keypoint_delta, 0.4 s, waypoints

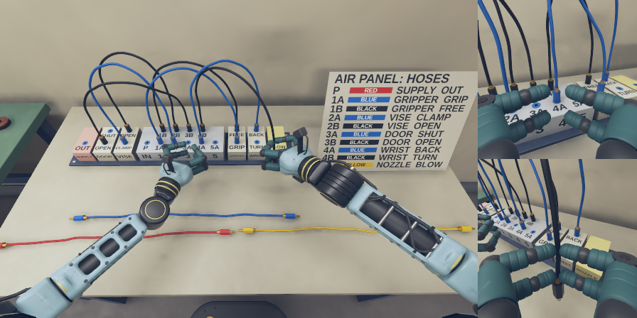R 85 495 397, -52 38 77, 84 7 53, 2, tips 19 -8 109, 19 10 109, -19 9 109, -19 -9 109. L -136 533 428, 29 4 96, 96 1 -29, 15, tips 19 16 109, 19 -16 109, -19 -16 109, -19 16 109. Base. Head 0 54. Camera 643, 0 81 58, 100 0 0

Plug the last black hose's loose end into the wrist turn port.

R467541547533422542528417532t500507495i500489492m500490492r500510492 L500500500495500501503500498t500500501i500500500m500500500r500500500 B500500500
